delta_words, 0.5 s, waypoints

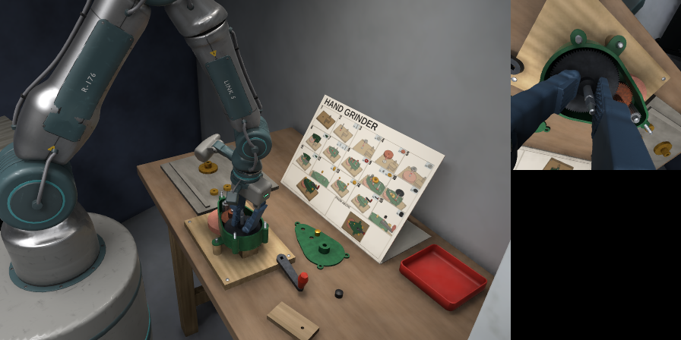R -35 665 818, -13 99 11, -76 -17 62, 21. Base. Camera 759, 0 54 84, 100 -1 0

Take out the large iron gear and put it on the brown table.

R up 20 tipaway 0 close 11 B500500500
